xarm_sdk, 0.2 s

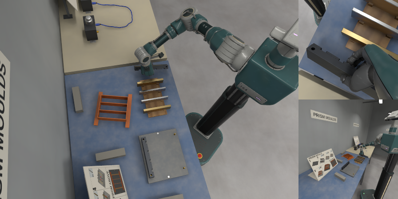R 103 -533 61, -61 -32 -72, 42 64 -64, 18, tips 17 32 124, 20 66 126, 4 64 126, -13 58 121, -27 60 109. Base. Camera 783 -98 1294, -37 -22 -91, -65 76 8
arm.set_servo_cartesian([103.0, -532.8, 60.7, -138.4, -14.9, 133.9])
arm.set_gripper_position(155)
arm.move_thumb(16.8, 32.4, 123.6)
arm.move_index(19.6, 65.8, 125.8)
arm.move_middle(4.4, 64.0, 126.2)
arm.move_ring(-12.8, 58.5, 121.3)
arm.move_little(-27.4, 60.0, 109.2)
base.move(0.0, 0.0, 0.0)

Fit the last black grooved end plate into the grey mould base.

arm.set_servo_cartesian([108.3, -523.7, 97.1, -138.4, -14.9, 132.4])
arm.set_gripper_position(24)
arm.move_thumb(16.0, 61.5, 110.6)
arm.move_index(20.1, 42.9, 117.2)
arm.move_middle(4.8, 50.7, 120.3)
arm.move_ring(-12.6, 55.5, 120.3)
arm.move_little(-27.5, 58.6, 108.8)
